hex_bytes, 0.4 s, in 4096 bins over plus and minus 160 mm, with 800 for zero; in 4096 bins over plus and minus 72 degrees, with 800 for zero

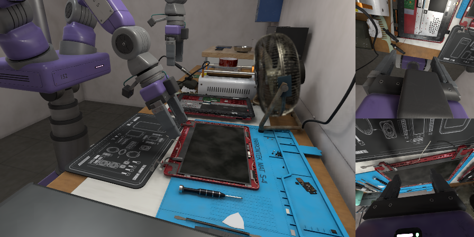R 4 233 483, 48 87 -12, 24 0 97, 77. L -8 126 830, 0 100 0, -28 0 -96, 94. Camera 298, 1 41 91, 100 -2 0

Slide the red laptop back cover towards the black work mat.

8157EF85C7ED7FB7FB2E5800801800800800800000
